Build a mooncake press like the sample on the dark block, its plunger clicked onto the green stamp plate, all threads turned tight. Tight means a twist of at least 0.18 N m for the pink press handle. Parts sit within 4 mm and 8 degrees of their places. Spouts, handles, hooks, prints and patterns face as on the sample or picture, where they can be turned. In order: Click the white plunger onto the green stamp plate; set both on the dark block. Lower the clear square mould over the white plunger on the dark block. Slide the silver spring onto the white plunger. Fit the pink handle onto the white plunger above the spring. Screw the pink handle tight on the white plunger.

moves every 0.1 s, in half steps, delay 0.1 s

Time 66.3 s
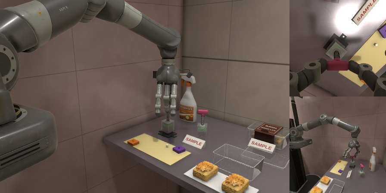C515 R521577501499600495472495404035t500469675i530596676m500528677r470598675e452475442

R500506500500584500500
R500508500500564500500
R500508500500536500500
hold
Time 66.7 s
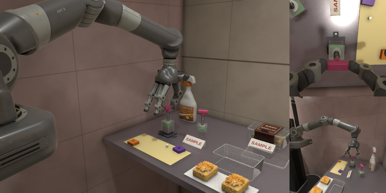C515 R521577501496600497421495439035t500469675i530595677m500528677r470598676e450478444

hold
Rt500513497m500480494r500499500
Rt500504499m500493498r500499500
Rt500499500m500501500r500501500
R501508499500496500500t500498500m500502500r500501500
Rt500497500m500502500
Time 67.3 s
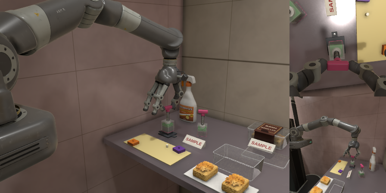C515 R521577501496600497418495444037t500469675i530595677m500529677r470597676e450479444

Rt500496500m500503500
R499500499500496500500t500492500i500515492m500507500r500513492
R500498500500488500500t500494500i500521488r500515491
R500498500500468500500i500520487r500516490
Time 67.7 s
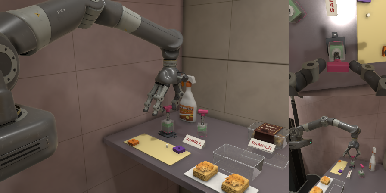C515 R521578501496600497418495442043t500465675i530595677m500532678r470598675e450479444

R500500500500444500500i500515488r500515489
R500500500500420500500i500509492r500512490
R500498500500402500500i500511491
R500498500500394500500r500505496
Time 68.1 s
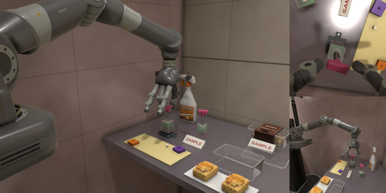C515 R521578501497600496449495414054t500461675i530616664m500538678r470620661e452477443

R500498500500392500500
R500498500500392500500
R499498499500392500500i500502498
R499498499500394500500
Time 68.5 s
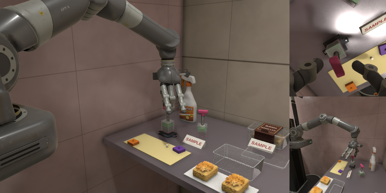C515 R521577501501600495518495402054t500460675i530624658m500538678r470625657e454473440

R499500499500394500500
R500500500500394500500
R500498500500392500500
R500498500500392500500
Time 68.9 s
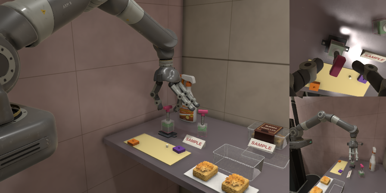C515 R521577501505600498589495456054t500460675i530623659m500538678r470625657e457467436

R500498500500394500500
R500498497500394500500
R500498497500394500500
R500498500500394500500
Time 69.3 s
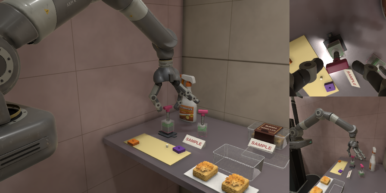C515 R521577501505600501596494526054t500460675i530623659m500538678r470625657e463463430

R500500500499396501500
R501500499499398501500
R501500499500400500500
R501500499500400500500
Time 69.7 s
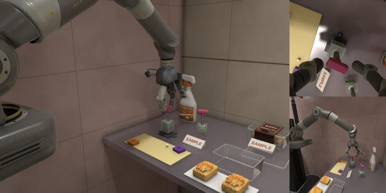C515 R520577501502600504538495592054t500460675i530623659m500538678r470625657e470462425

R500500500500402500500
R501500501500402500500
R501498501499402501500
R500498500499404501500e532520485
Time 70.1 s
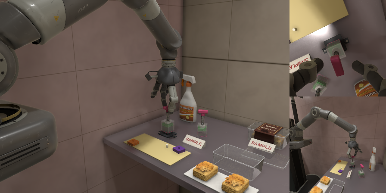C515 R521577501499600505464495593054t500460675i530623659m500538678r470625657e477464421

R500500500500404500500
R500500500500402500500e540528479
R499500501500398500500e553542470
R503500500501396501500e556550470
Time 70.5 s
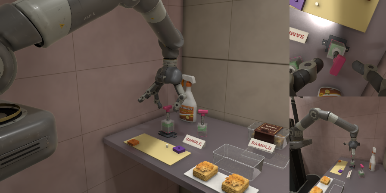C515 R520576501496600502410495543054t500460675i530623659m500538678r470625657e484469418

R501500499500396500500e548552476
R500498500500402500500e537550482
R500500503500416500500e524540492
R501500501500436500500
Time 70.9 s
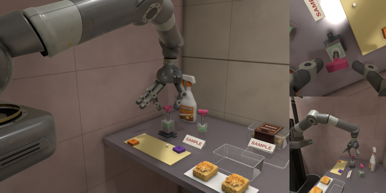C515 R520576501495600498406495466054t500460675i530623659m500538678r470625657e495480412

R500500500500466500500
hold
hold
Rt500504501i500502498m500496501
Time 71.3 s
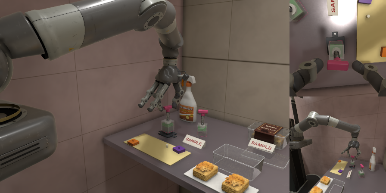C515 R521576501496600497420495440054t500460675i530623659m500538678r470625657e496482412

R497500500t500511501m500489501
Rm500489500
R500500500500502500500t500505499i500502498m500493498r500499501
Rt500510497i500499501m500485495r500496503
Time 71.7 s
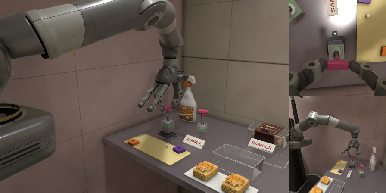C515 R520576501496600497420495440039t500467676i530622659m500530678r470625657e496482412

Rt500516494i500495504m500476491r500492506
R500502500500502500500t500517494i500492506m500475491r500492506
R500502500500506500500t500518494i500491507m500475491r500492506
R500502500500528500500t500517495i500492506r500492506
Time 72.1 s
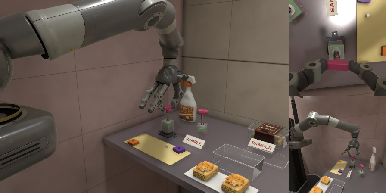C515 R521577501496600497419495442035t500470675i530615665m500528677r470617663e496482412

R499502499500552500500i500492505r500492505
R499502499500562500500i500495503r500492505
R500504500500562500500i500496502r500492505e505500491
R500504500500562500500i500494503r500492505
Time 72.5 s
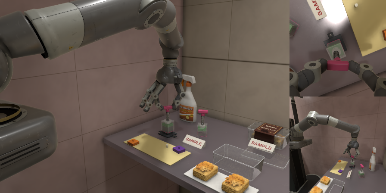C515 R520577501495600499403495477035t500470675i530607670m500528677r470607670e496481411

R500504500500562500500i500494503r500492505
R499506499500562500500i500494503r500493504
R499506499500558500500i500494503
R500506500499536501500
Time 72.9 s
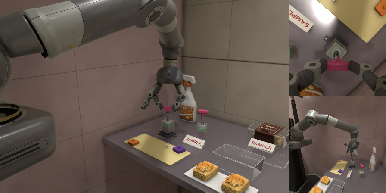C515 R521577501496600501403495524035t500470675i530600674m500528677r470598675e496480410

Ri500495502r500499500
hold
hold
R499506499500540500500r500498500e488480505
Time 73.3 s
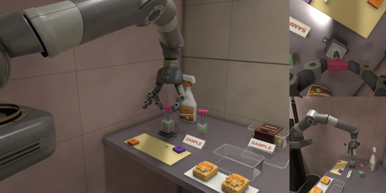C515 R521577501495600501406495534035t500470675i530595676m500528677r470596676e496479410

R499506499500580500500e470458516
R499506499500564500500
R500506500500526500500
R500506500
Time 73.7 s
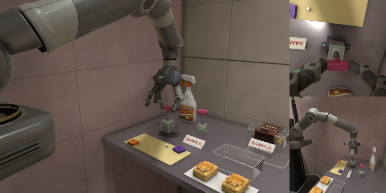C515 R521577501497600503428495569035t500470675i530594676m500528677r470594676e492473412

hold
R499506501500500500500e493496505
R497508500500536500500e474478517
R497508500500576500500e452462530
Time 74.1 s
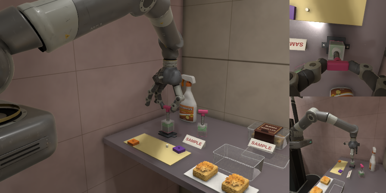C515 R521577501497600504431495572035t500470675i530594676m500528677r470594676e491473412

R500506500500566500500e460472526
hold
R500506500500504500500
hold
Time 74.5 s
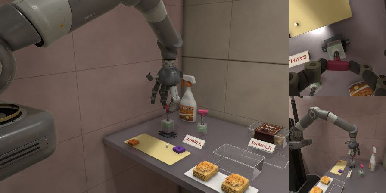C515 R521577501498600505462495592035t500470675i530594676m500528677r470594676e484467416

hold
R499508499499540501500e471490520
R500508500499580501500e452482533
R499506501500564500500e467488522
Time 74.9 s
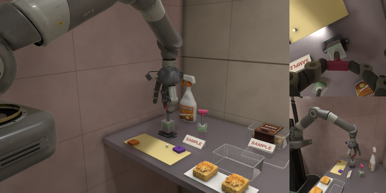C515 R521577501499600505483495598035t500470675i530594676m500528677r470594676e481466418

hold
R500506500500504500500
hold
hold
